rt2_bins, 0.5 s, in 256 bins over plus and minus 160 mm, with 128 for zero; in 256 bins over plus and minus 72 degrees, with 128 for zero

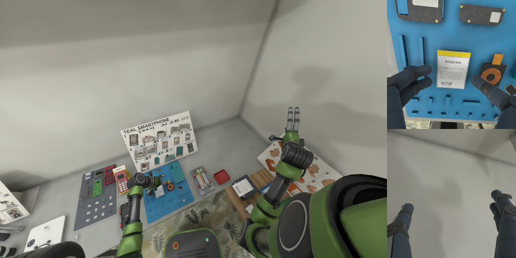R 501 -539 1274, 87 -46 20, -3 34 94, 126, tips 0 -75 146, 12 74 147, -12 74 147. L 435 186 788, 1 -1 -100, 29 -96 1, 61, tips 0 40 138, 12 -39 139, -12 -38 139. Base. Camera 111 -12 1707, 67 -9 -73, -13 -99 0

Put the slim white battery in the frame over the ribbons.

0 128 128 128 128 128 128 0 128 128 128 128 128 128 128 128 128 127 128 112 129 129 128 131 128 128 128 128 128 128 128 128 128 128 128 128
